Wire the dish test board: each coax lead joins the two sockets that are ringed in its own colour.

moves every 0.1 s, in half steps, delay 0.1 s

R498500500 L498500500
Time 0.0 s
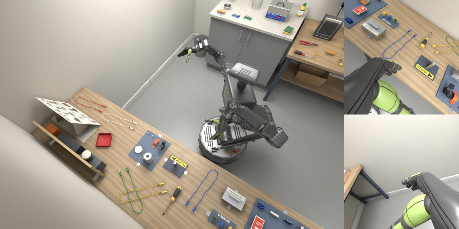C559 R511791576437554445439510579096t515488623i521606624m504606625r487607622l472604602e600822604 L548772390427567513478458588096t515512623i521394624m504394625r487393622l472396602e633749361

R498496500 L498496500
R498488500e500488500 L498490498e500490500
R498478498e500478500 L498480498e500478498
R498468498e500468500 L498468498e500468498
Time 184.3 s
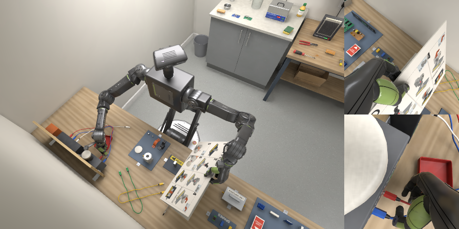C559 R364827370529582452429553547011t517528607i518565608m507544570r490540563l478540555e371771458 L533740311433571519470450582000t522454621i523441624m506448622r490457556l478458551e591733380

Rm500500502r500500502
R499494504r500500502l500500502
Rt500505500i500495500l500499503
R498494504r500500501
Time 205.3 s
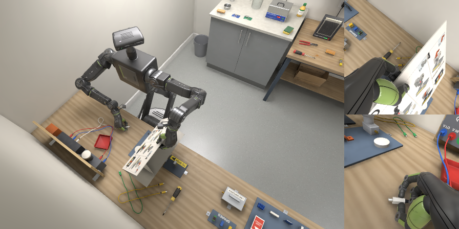C559 R393843433542591495489500401000t516535606i524557607m507543566r490541558l479540553e313779501 L473740356432571518469450581000t522454621i523441624m506448622r490457556l478458551e529733425

Rt499498500i501501500m500500502
Rt499495501i502503499r500500501
Rt499491501i500508500m500500502r500500502l500500502
Rt500490501i497510500m500500504r500500503l500499504
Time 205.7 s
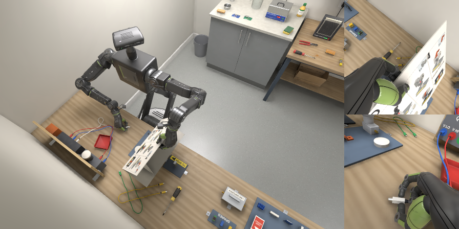C559 R393843433542591495489500401002t517534605i525559607m507543567r490540560l478540554e313779501 L473740356432571518469450581000t522454621i523441624m506448622r490457556l478458551e529733425

Rt500491502i495506501m500500505r500501503
Rt501493502i495502501m500500504r500501503l501500503
R495486505m500500503r500500502
R485460506t500499501i497500500r500500503l500500502
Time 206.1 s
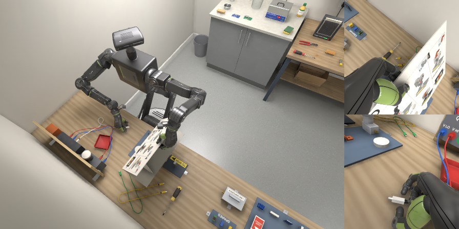C559 R393843433542591495489500401015t517525606i520567608m507543572r490541563l478539558e313779501 L473740356432571518469450581000t522454621i523441624m506448622r490457556l478458551e529733425

R467442506t500506498i499494497m499500500r500500501l500500501
R447448507t500513496i501489495m500500497r500500497l500500498
R451466506t500502499i500498499m500500501r499500500l501500500e471454521
R475484505t500498501i499505502r500500501l500500501
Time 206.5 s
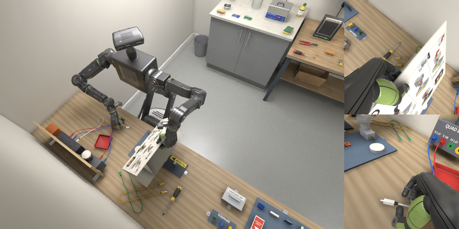C559 R386834434542591495489500401008t518529605i518562605m506543572r490540565l479539559e308771504 L473740356432571518469450581000t522454621i523441624m506448622r490457556l478458551e529733425

Rr500500502
Rr500500501
hold
R510506499500494500500
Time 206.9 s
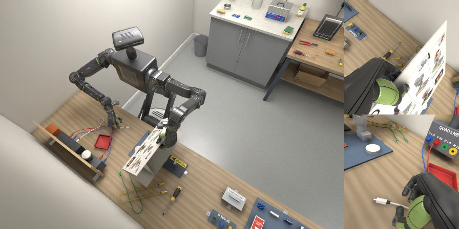C559 R383832434542591495489500401013t518527606i517566607m506543574r490540566l478539560e306768506 L473740356432571518469450581000t522454621i523441624m506448622r490457556l478458551e529733425

R527518495500484500500
R539528493500478500500
R539534495500480500500
R532536498500486500500
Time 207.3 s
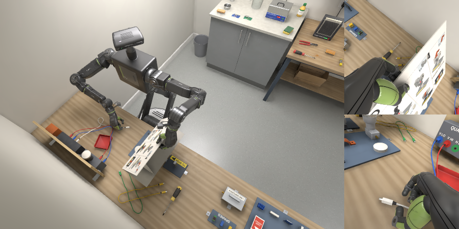C559 R388836433542591500499500400013t518527606i517566607m506543574r490540566l478539560e308769501 L473740356432571518469450581000t522454621i523441624m506448622r490457556l478458551e529733425

R520534501
R512526503
hold
Ri500501501
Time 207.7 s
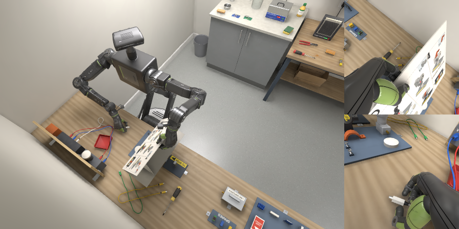C559 R394843432542591502505500400013t518527606i518566607m506543574r490540566l478539560e312774498 L473740356432571518469450581000t522454621i523441624m506448622r490457556l478458551e529733425

R499502504500498500500t500504501i500496501
hold
Rt500504500
Rt499503500i500496501
